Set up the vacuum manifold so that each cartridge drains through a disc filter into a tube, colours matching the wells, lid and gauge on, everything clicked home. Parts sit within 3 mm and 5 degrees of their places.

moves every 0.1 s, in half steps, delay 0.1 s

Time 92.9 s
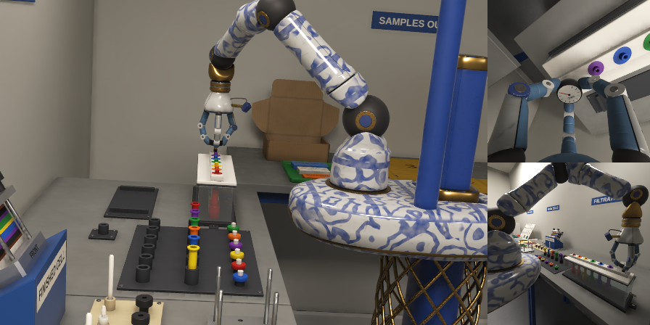C512 R486584729499600501416500445032t500478644i521513645m479513644e519489663

hold
R501512498t500518492i476486487m524486487
R501498498t500499500i499500501m501500501
R500498500i500500501m500500501
R500498500t500499500i501500500m499500500
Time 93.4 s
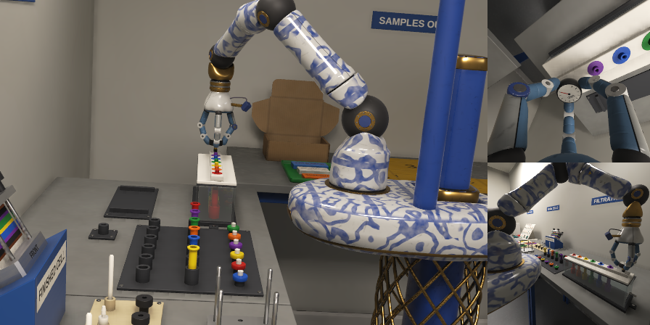C512 R486584729499600500416500446036t500475645i522514646m477514646e519489662

Rt500499499i501500499m499500499
Rt500498499i501501499m499501499
Ri501501499
Ri501501500m499501500
hold
Rt500499501i502501500m499501500
Rt500497502i503501501m498501501
Rt500496502i503501501m497501501
Rt500496502i503501501
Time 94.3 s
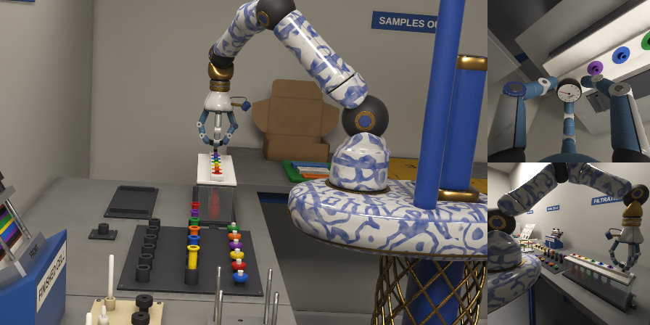C512 R486584729500600500416500446047t500469646i527516646m473516646e519489662

Rm498501501
R500498500t500496501i503502501m497502501
R501482498
R500464496500498500500t500503500i498499500m503499500
R499456476500494500500t500505500i495497500m505497500
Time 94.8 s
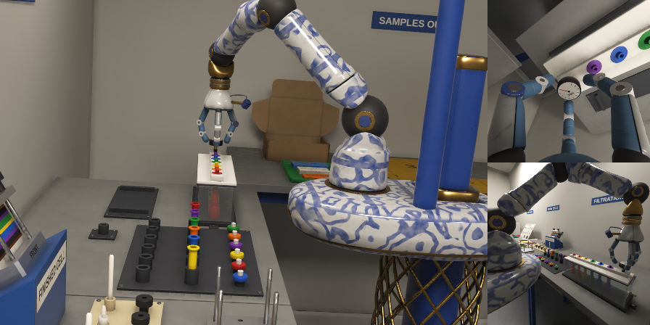C512 R486580728500600501416500445052t500466647i529517647m471517647e521487662

R498460449498492499500t500505500
R495476420498490499500t500505500i496497500m504497500e527468446
R493494402500488500500t500510497i488493495m512493495e528468438
R493508393501486498500t500502500i498499500m502499500e532470440
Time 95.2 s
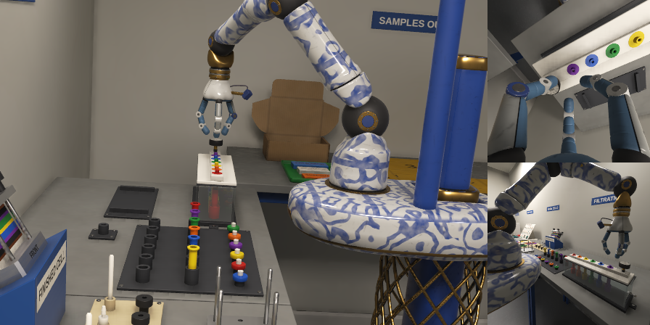C512 R485575713499600500421500439035t500474646i522513646m478513646e527480651

R495514392501486498500e533476447
R494516391498486499500e532480450
R493516393498486499500
R493516393498486499500
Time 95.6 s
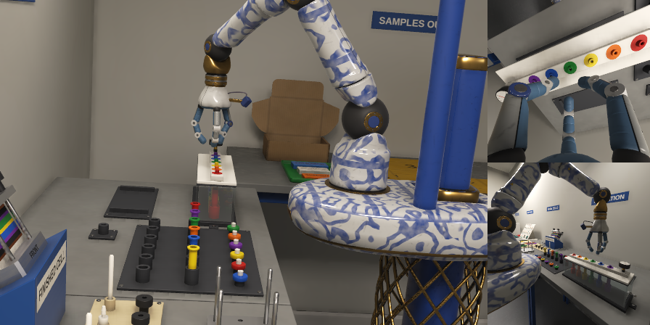C512 R484578690500600501428500431036t500474647i522513647m478513647e534475640

R493516393498488499500
R493516393500488500500
R493518393500486500500
R495518392498486499500e518498462
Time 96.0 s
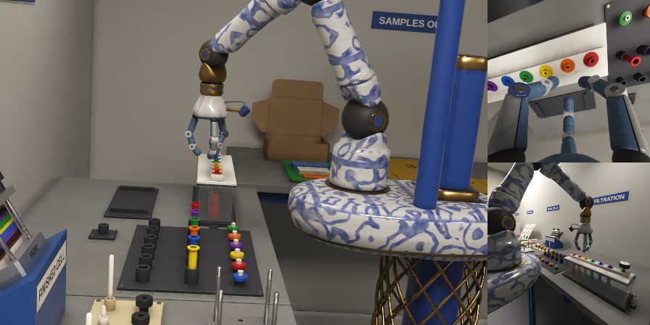C512 R483582666500600501435501424036t500474647i522513647m478513647e540473633

R495516394498486499500
R493516393498486499500
R493516393500486500500
R493520393499488502500
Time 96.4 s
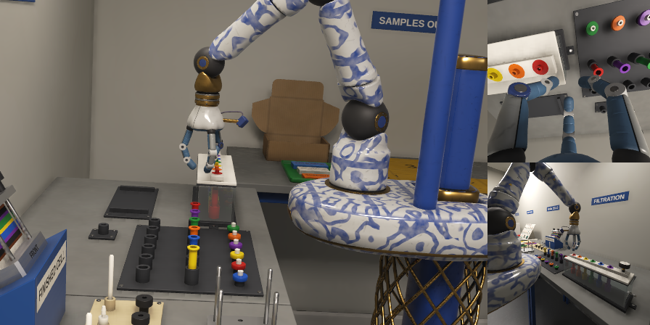C512 R482585643500600501443501418036t500474647i522513647m478513647e543473625

R495524394497488501500
R495534398498486499500e492520453
R494546406498486499500e482526449
R494564430497488501500e472532458
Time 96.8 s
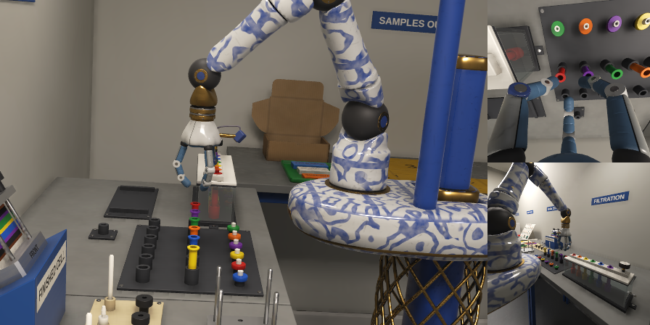C512 R480593621500600501451501413036t500474647i522513647m478513647e541478615

R497574460497490501500
R501568483
R500552496
R500530500
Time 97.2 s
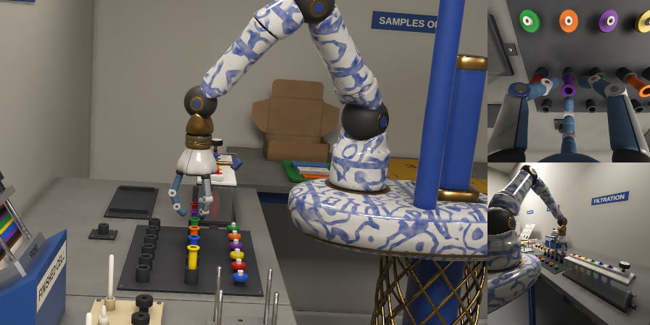C512 R480607615500600500455500411036t500474647i522513647m478513647e534484610

R501514503
hold
hold
R500500500
hold
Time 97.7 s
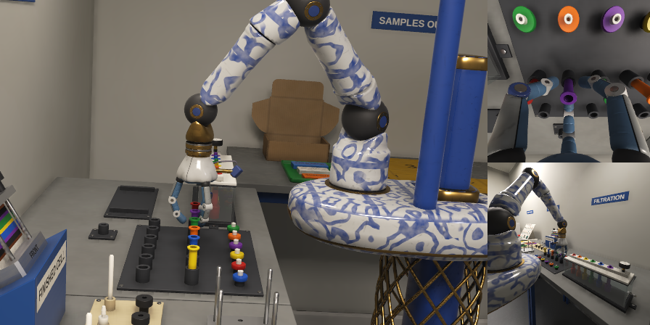C512 R480609615500600500455500411036t500474647i522513647m478513647e533485610

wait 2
Rt500505500i495497500m505497500
R501502503t500511500i490494500m510494500
Rt500512500i489494500m511494500
R500500500t500507500i495497500m505497500
Rt500507497i491495495m509495495
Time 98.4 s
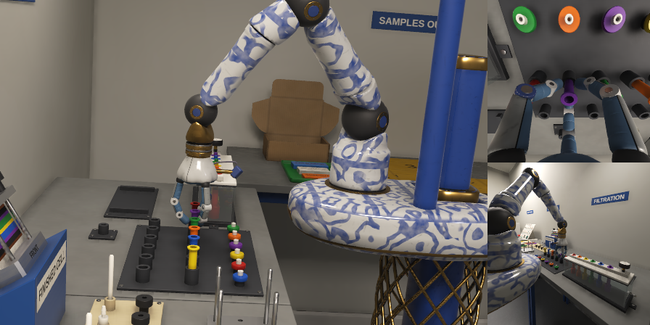C512 R480609616500600500455500411016t500484647i514508647m486508647e533485610

Rt500514492i481489488m519489488
Rt500521487i473484480m527484480
Rt500521487i473484480m527484480
Rt500521488i474485481m526485481
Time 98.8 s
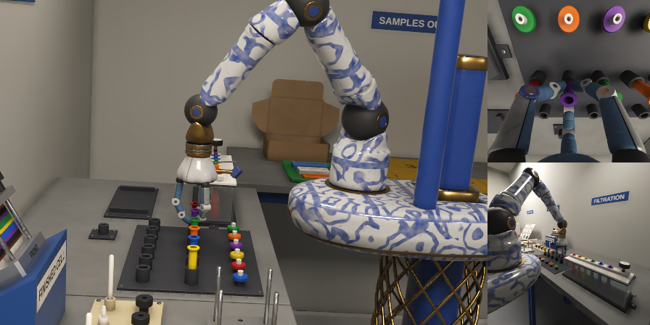C512 R480609615500600500455500411009t500487645i511506645m489506645e533485610

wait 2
R500482500t500529479i465479467m536480467
R500462500t500533474i461477459m539477459
R500440500t500534474i460477458m540477458
R505430498
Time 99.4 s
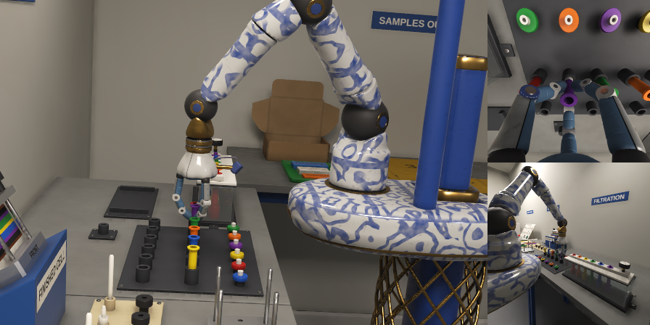C512 R480604616500600500455500411008t500488645i511506645m490506645e537481612

R525438487
R548458473
R570478458e563472500
R582492450
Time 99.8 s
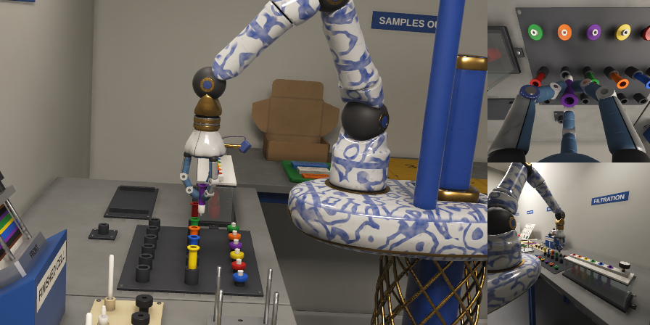C512 R487592612500600499455499411008t500488645i511506645m490506645e549474614

R582510450
R571524460
R545532475
R520534489
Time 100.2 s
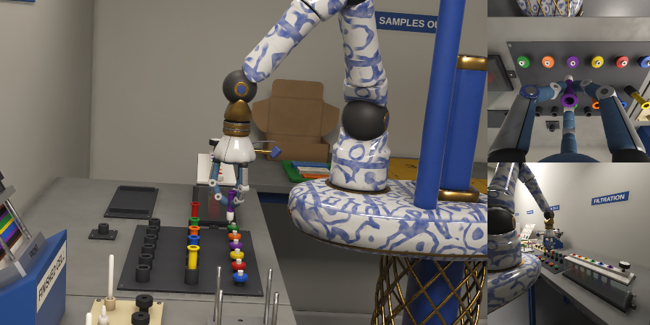C512 R504595602500600500455500411008t500488645i511506645m490506645e556472613

R505526498
R500514500500500500500
hold
R500502500
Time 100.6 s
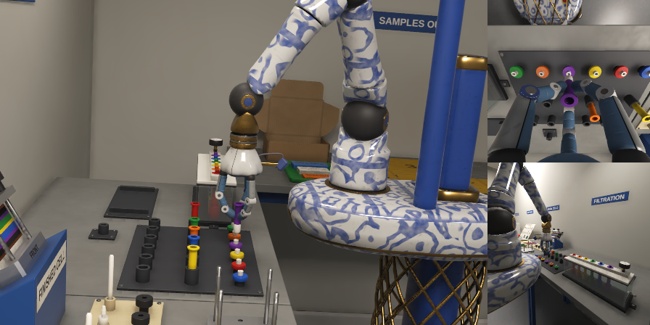C512 R505600601500600500455500411008t500488645i511506645m490506645e554474611

hold
hold
hold
R502502501499500502500
hold
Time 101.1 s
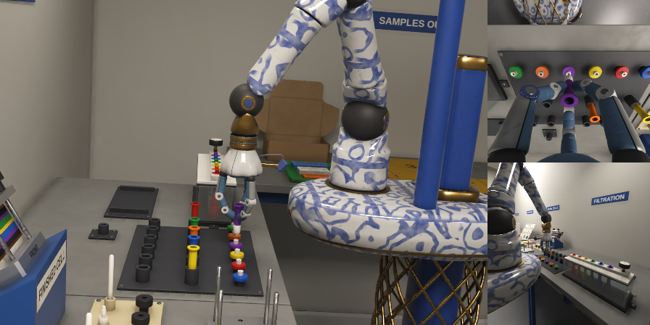C512 R505600601500600500455500411008t500488645i511506645m490506645e554474611

R502506501499500502500
R502512501
R499514502
R499512502
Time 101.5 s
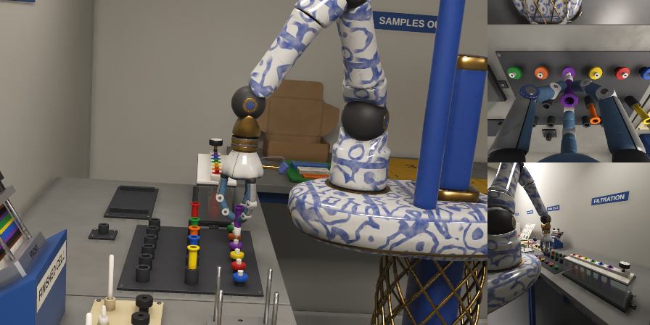C512 R505602602498600499455499411008t500488645i511506645m490506645e553474610

R500514500
R500518500
R500522500
R500526500
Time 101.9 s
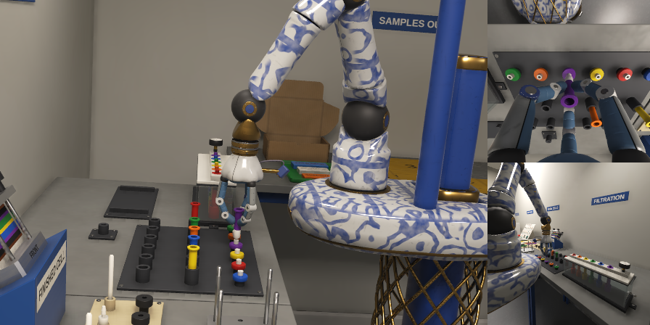C512 R505604602498600499455498411008t500489644i510507645m490507645e552475610

R500528500
R502526501
R500526500
hold
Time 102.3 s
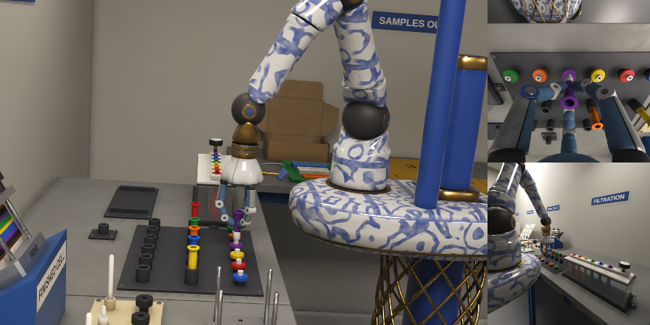C512 R505605602498600499455498411008t500489644i510507644m490507645e551476610

hold
R501508498
R500486500
R499452502501502498500
R500418506500504500500e550466541
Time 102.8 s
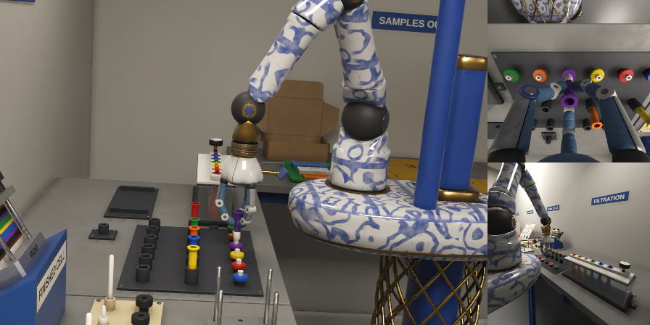C512 R505603602499600499455499411008t500489644i510507645m490507645e554474612

R497410529500506500500e550464556
R490420554501510498500
R486436579503512499500
R485448592503514499500
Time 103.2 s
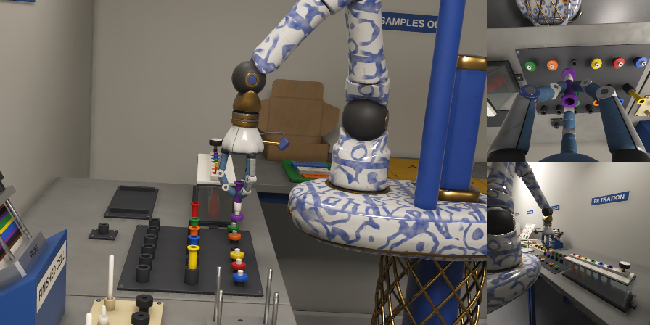C512 R504585610499600499450498413008t500489644i510507645m490507645e563467626

R486460600503514499500
R483468601501512498500
R485472604501512498500
R485474604503514499500
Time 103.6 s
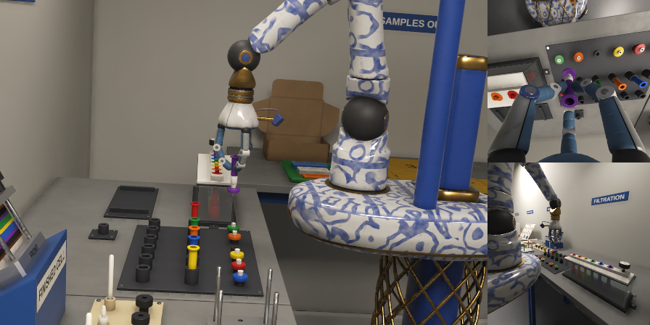C512 R500577630499600499442499419008t500489644i510507645m490507645e565465638

R484474606503514499500
R482474605503512499500
R483474603503512499500
R485476604503512499500e472506484
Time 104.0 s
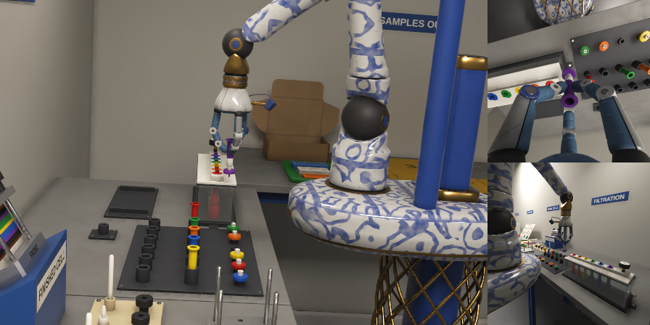C512 R497571653500600499435499424008t500489644i510507645m490507645e563465640

R485476604502512501500e461510479
R483476601502512501500
R483476603502514501500
R485476604501514498500
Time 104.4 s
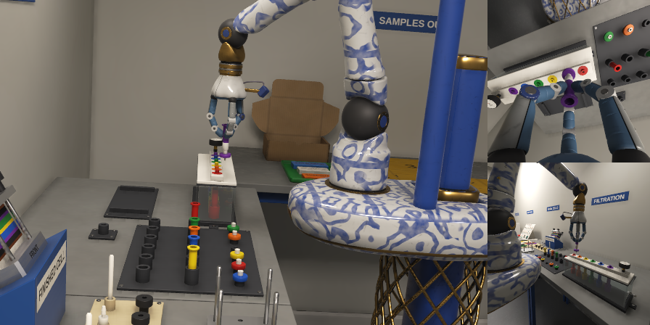C512 R493565677500600500427499432008t500489644i510507645m490507645e553467637

R483476601501512498500
R483478601502512501500
R485484604502512501500e432530528
R485494602502512501500e429536535
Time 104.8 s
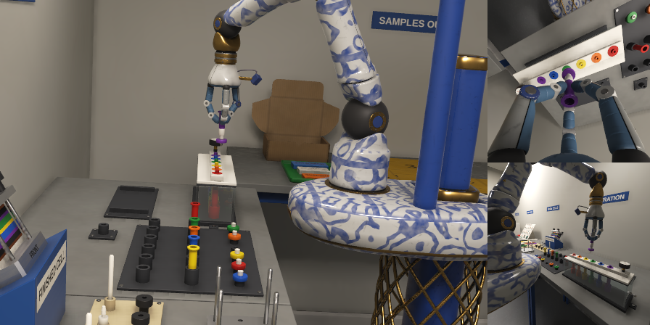C512 R490561697500600500422500438008t500489644i510507645m490507645e539473641

R486514590502512501500e435538540
R489532573502510501500
R493542543501506503500
R497542516501504503500
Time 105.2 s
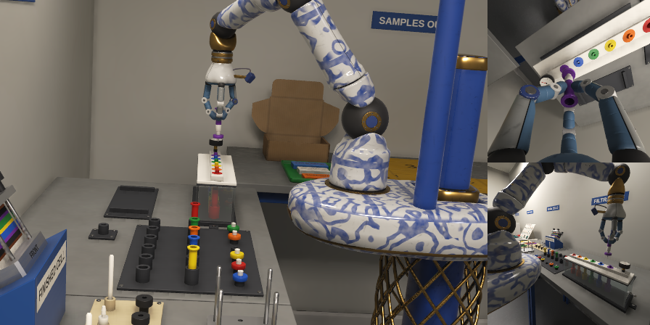C512 R487565715501600500417500444008t500489644i510507645m490507645e527480650

R501528503
R500512500
R499504497
R501502498
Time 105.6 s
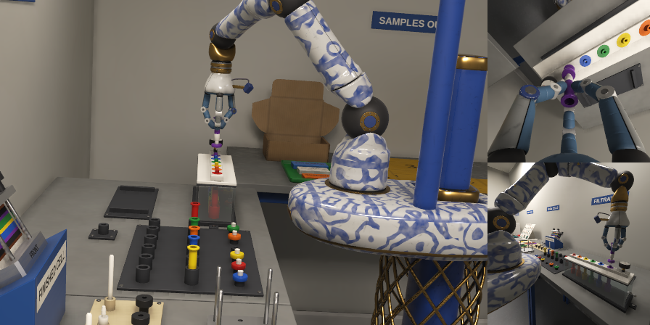C512 R486570716500600500416500445008t500489644i510507645m490507645e526481650

hold
hold
hold
R500502500499500502500
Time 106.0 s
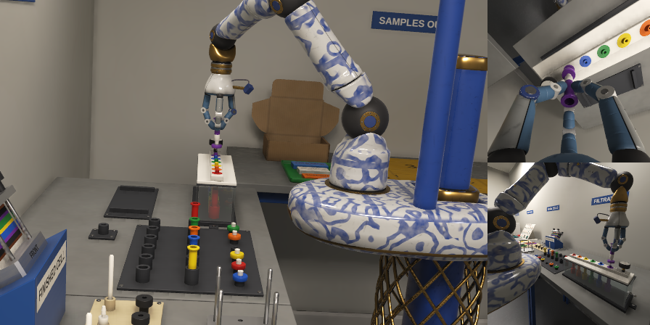C512 R487570716500600500416500445008t500489644i510507645m490507645e526481650

R500504500498500504500
R500504500
R503506499
R503510499
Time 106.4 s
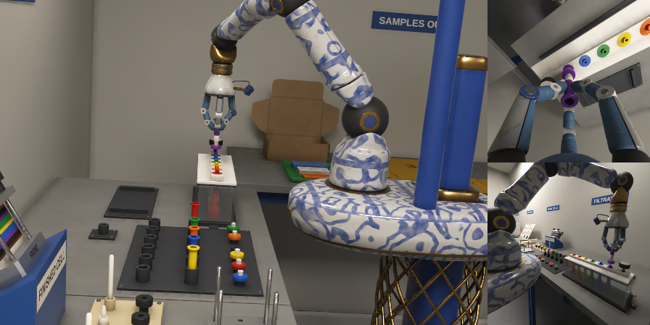C512 R487571715498600499416498445008t500489644i510507645m490507645e526481651

R500512500
R499514502
R500516500
R500520500
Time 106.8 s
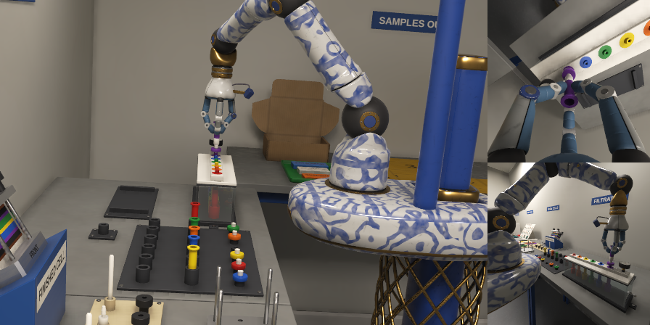C512 R487573716498600500416498445008t500489644i510507645m490507645e525481651

R500526500
R498530499
R498530499
R498530499
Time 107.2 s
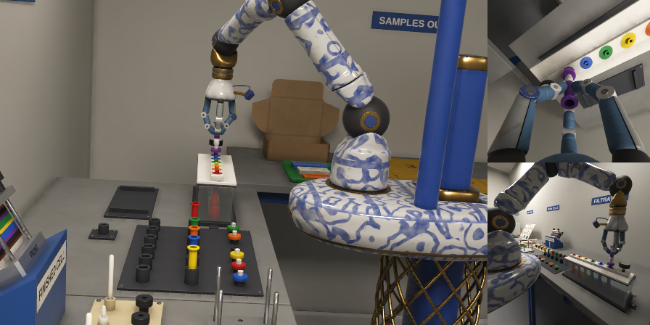C512 R487574716497600500416497445008t500489644i510507644m490507645e525481651

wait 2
R498512499t500518489i476486483m524486483
R498498499t500499500i499500500m501500500e496502494
R498498499i501500500m500501500
Rt500499500m499500500
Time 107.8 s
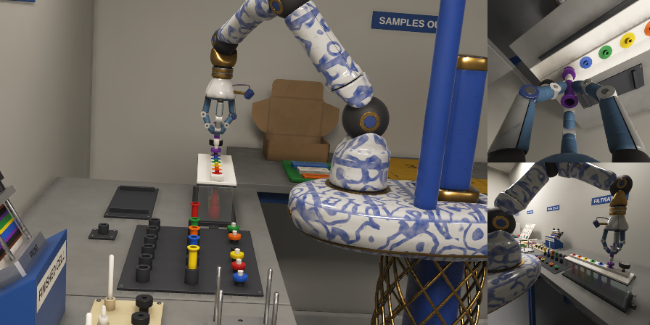C512 R487573716498600499416498445011t500487645i512508645m489507646e525482650

R500500500t500499499i500501499m499500499
Rt500499499i501501499m499501499
Rt500493500i506504500m494504500
Rt500490502i508504501m492505501
Rt500493502m494503501
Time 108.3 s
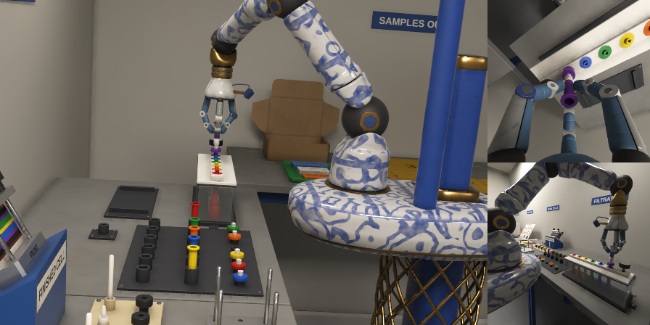C512 R487573715498600499416498445020t500482644i515510645m485510645e525482650

Ri503501501m497501501
Rt500500501i501500501
hold
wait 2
R500482500t500497500i503501500m497501500
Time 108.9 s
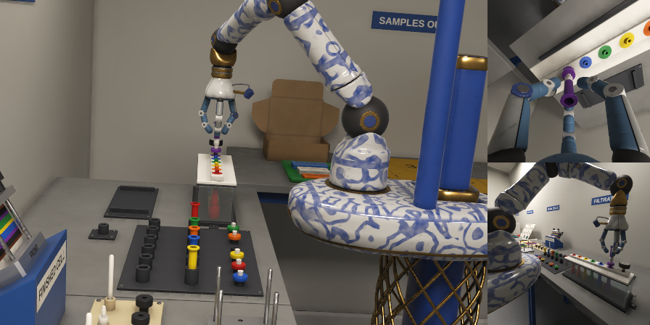C512 R487573715498600499416498445030t500477647i520512646m480512646e525482650

R500462500
R500448494t500497500
R499448482500498500500i501501500m499501500
R497466455501494498500
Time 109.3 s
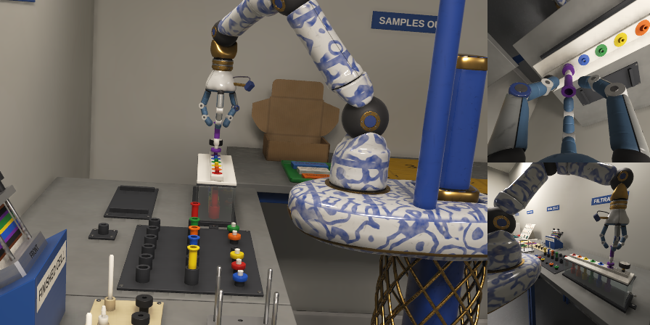C512 R487565715498600500416498445036t500474647i523513646m477513646e530478649

R498490428501492498500e531480457
R497508408501490498500
R497518399501490498500
R498524397499490497500
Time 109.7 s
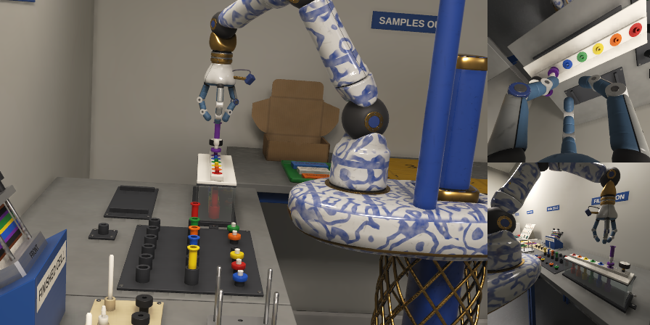C512 R486563698499600500420499440037t500474647i523513646m477513646e538473639

R496524396499490497500
R496524396498490499500e532490466
R498524397500490500500
R498524397500490500500
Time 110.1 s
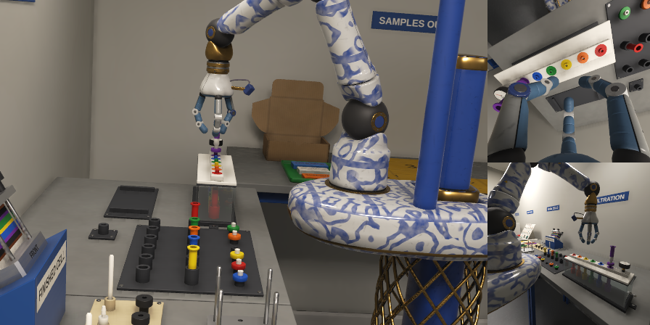C512 R486569676500600500425500434037t500474647i523513646m477513646e545471632

R498524397498490499500
R496526396498490499500
R496526396498490499500e511502468
R497524394498488499500e509506463
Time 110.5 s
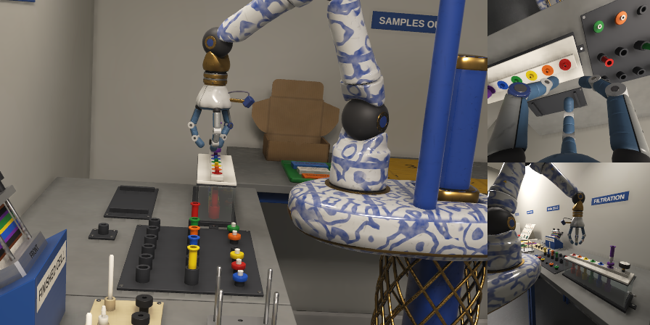C512 R485574654500600501430500429037t500474647i523513646m477513646e549470626

R498524397500488500500
R498524397500490500500
R498526397497490501500
R496526396497490501500
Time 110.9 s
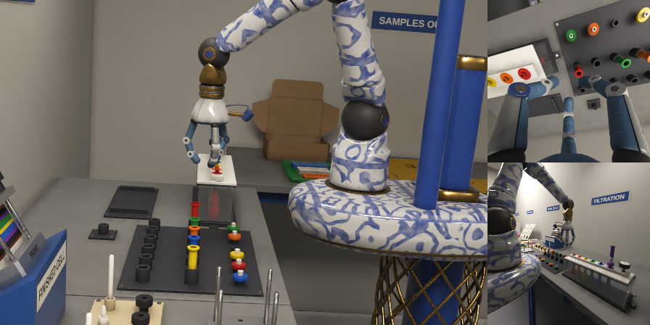C512 R485580631500600501436501423037t500474647i523513646m477513646e551472618

R498524397498490499500e498518454
R498524397498490499500e498522449
R496526396499488502500
R495526398499488502500
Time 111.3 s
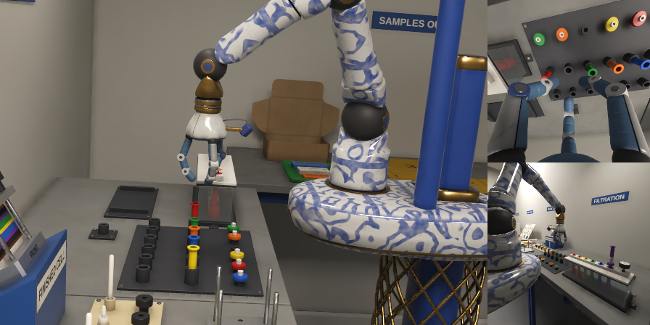C512 R484585609500600501442501419037t500474647i523513646m477513646e550477607

R497524399498490499500
R498524397498490499500
R498526397497490501500e498536449
R496532401497490501500
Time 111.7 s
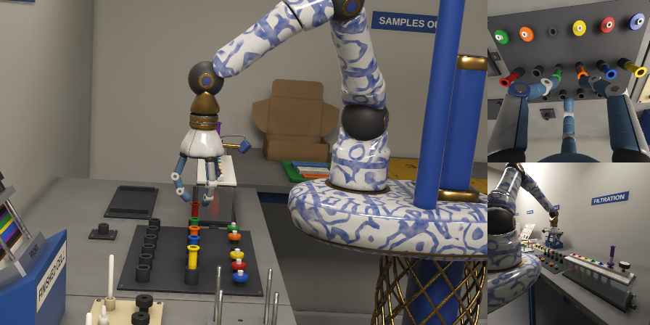C512 R484591587501600501448501414037t500474647i523513646m477513646e549484597

R497540408497490501500
R498550436497492501500
R499558467499494502500
R498556488
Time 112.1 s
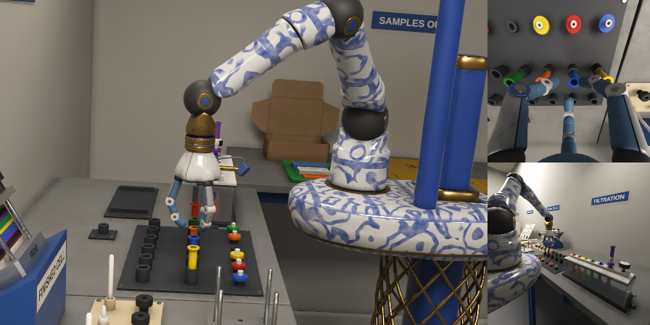C512 R484600570500600500454500411037t500474647i523513646m477513646e546493589

R499546497
R499528502498500499500
R499514502
R499504502
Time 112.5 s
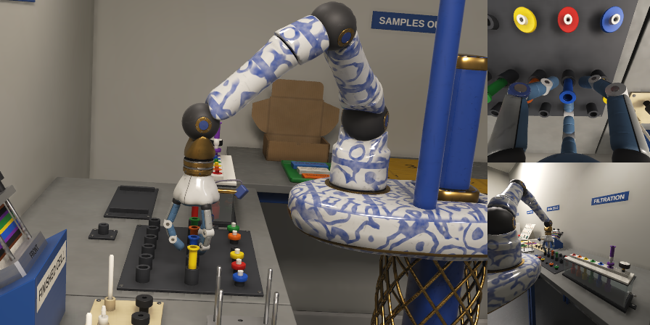C512 R483609569500600500455500411037t500474647i523513646m477513646e543496587

hold
R502500501
hold
R500500500
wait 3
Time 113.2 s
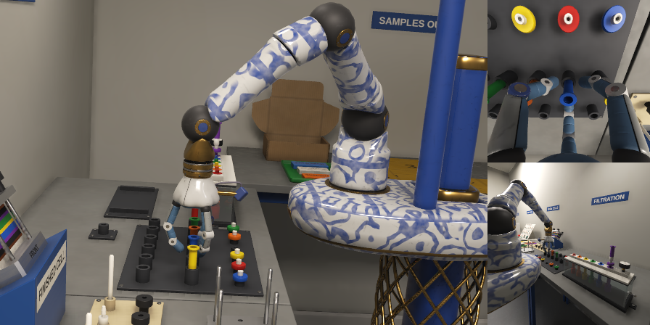C512 R483609569500600500455500411037t500474647i523513646m477513646e543496587

R499498502t500506500i495497500m504497500
R498498504t500511500i491494500m509495500
Rt500512500i490494500m510494500
Rt500510500i490494500m510494500
Rt500506497i492496496m508496496
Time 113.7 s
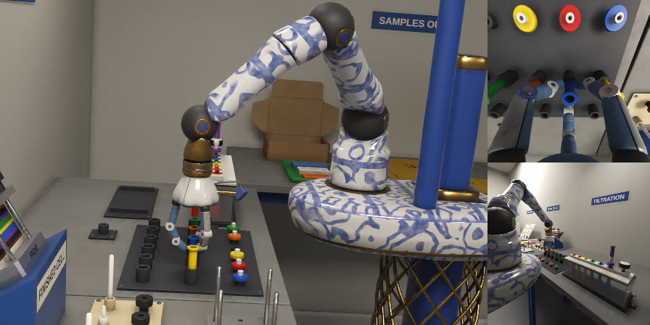C512 R483609569500600500455500411014t500486647i514508647m486508647e543496587

Rt500501500i499500500m501500500
Rt500509496i489494494m511494494
Rt500517491i479488486m521488487
Rt500523486i472484479m528484479
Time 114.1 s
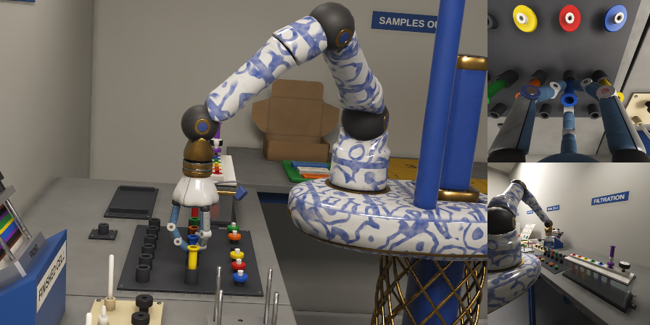C512 R483609569500600500455500411010t500488646i512507646m488507646e543496587

hold
Rt500521487
Rm526484480
R500496500t500525484i469482474m530482474
R500480500t500533474i461477459m539477459e511494500
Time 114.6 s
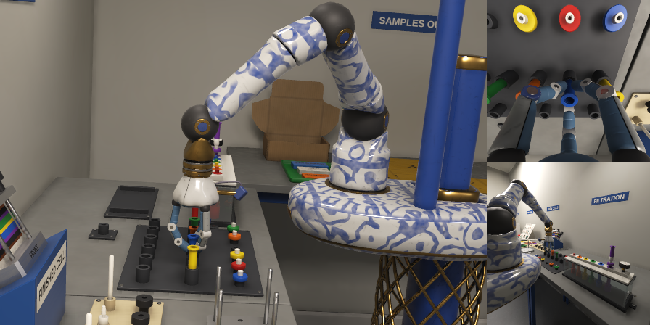C512 R483609569500600500455500411009t500489646i511506646m489507646e543496587

R500462500t500534473i460477457m540477457
R500442500
R505430498
R523440486
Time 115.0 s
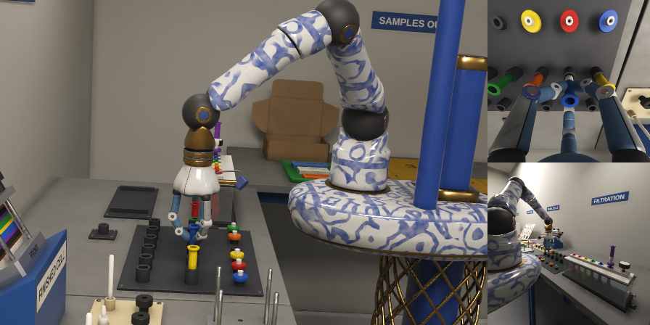C512 R483599569500600500455500411008t500490645i511507645m489507645e548491590

R547458472
R572478458e555480497
R586494451e560486492
R585512453e552494489
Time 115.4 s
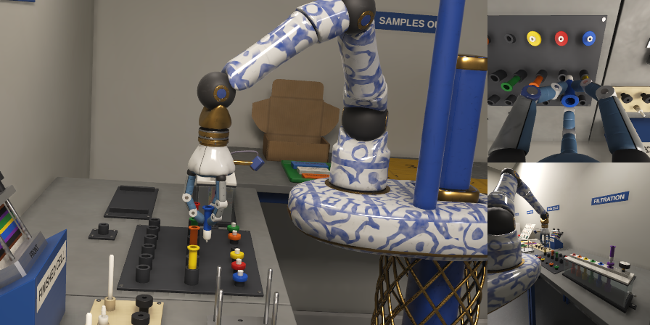C512 R495592563500600500455500411008t500490645i511507645m489507645e559486591

R571524460
R543532475500500500500
R520536489
R505526498
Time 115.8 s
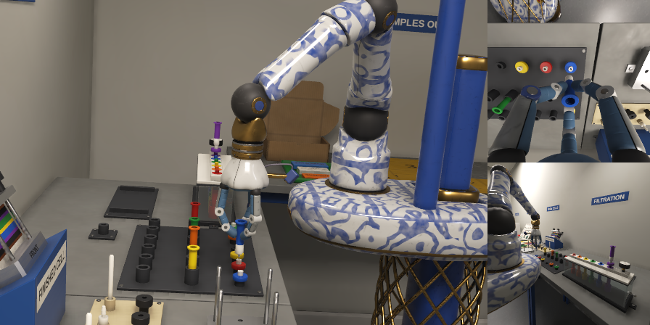C512 R508597555500600500455500411008t500490645i511507645m489507645e564487588

R500514500
R499504502
R499502502
hold
